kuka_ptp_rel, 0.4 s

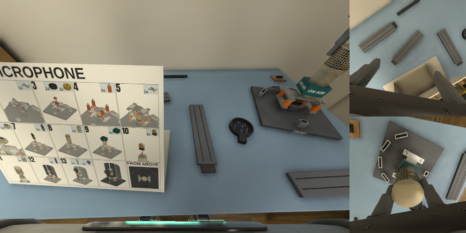R joints 133 61 -118 68 105 -106 71, 452 -473 226, 0 0 -100, -92 -40 0, 53. L joints 135 38 -98 74 121 -103 -3, 464 197 361, 18 -18 -97, -71 -70 0, 110. Torso joints 293. Base. Head 0 50. Camera 117 0 362, 64 0 -77, 0 -100 0

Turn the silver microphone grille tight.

R: PTP_REL {A1 -0.19, A2 -0.20, A3 0.30, A4 -0.36, A5 0.10, A6 -0.90, A7 -2.44}
R: GRIP(48.8)
